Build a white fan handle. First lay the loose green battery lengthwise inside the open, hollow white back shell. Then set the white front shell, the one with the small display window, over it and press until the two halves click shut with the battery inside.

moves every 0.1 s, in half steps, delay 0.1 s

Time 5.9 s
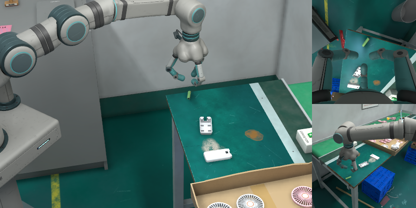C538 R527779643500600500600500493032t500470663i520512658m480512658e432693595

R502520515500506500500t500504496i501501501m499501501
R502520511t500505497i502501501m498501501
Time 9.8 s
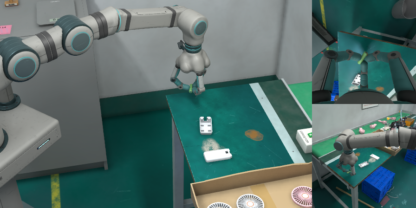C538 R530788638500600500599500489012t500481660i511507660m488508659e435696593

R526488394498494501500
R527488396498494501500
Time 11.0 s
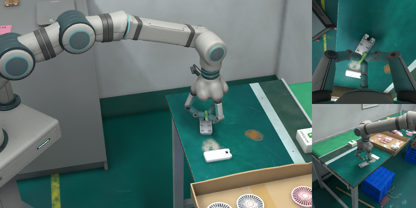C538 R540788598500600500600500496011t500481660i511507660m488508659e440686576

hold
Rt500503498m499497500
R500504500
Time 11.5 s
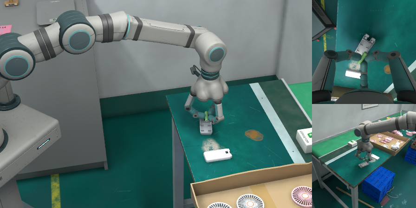C538 R540789598500600500600500496012t500481660i511507660m487507660e440687576

R498542501
R500534500
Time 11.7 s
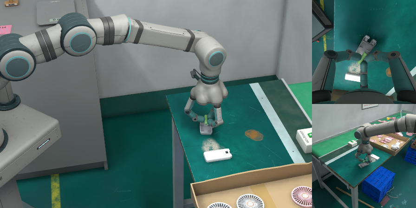C538 R540795598500600500600500494012t500481660i511507660m487507660e441690576

R500522500
R500518500i501498500m500499500
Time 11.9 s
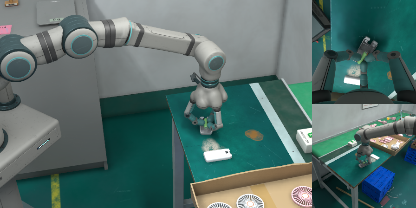C538 R540797598500600500600500494012t500481660i511507660m487507660e441691576

R500508500t500501500i500499500
Rt500499500i501501500m499500500
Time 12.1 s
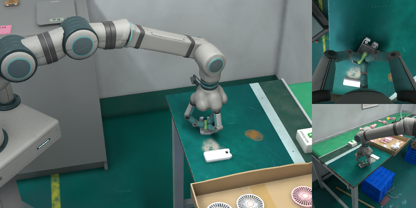C538 R540798598500600500600500494012t500481660i512507660m487507660e441692576

Rt500497500i503502500m497501500
Rt500495500i505502500m495502500
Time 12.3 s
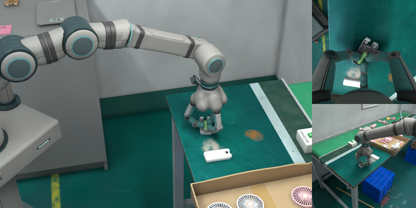C538 R540798598500600500600500494014t500480660i512508660m487508660e441691576

Rt500496500i504502500
Rt500496500m497502500
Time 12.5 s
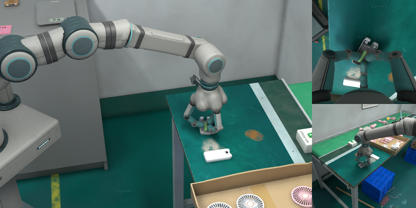C538 R540798598500600500600500494020t500477660i515509660m483509660e441691576

hold
R500496500t500493500i507504500m494504500
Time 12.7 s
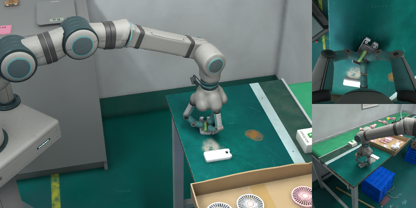C538 R540798598500600500600500494023t500475660i516510660m482510660e441691576

R500474500t500489501i510506501m491505501
R500448500t500493501m492505501
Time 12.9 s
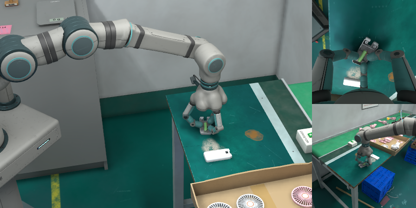C538 R540796598500600500600500494033t500470660i521512660m478512660e441690576

R501438502t500499500i506503501
R500446500
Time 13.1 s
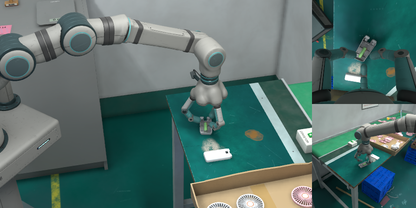C538 R540789598500600500600500494042t500467661i525515661m474515661e440686576

R499468498t500502500
hold
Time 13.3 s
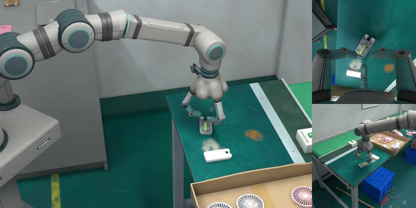C538 R540785598500600500600500494042t500469660i526515661m474515661e439684575

hold
hold
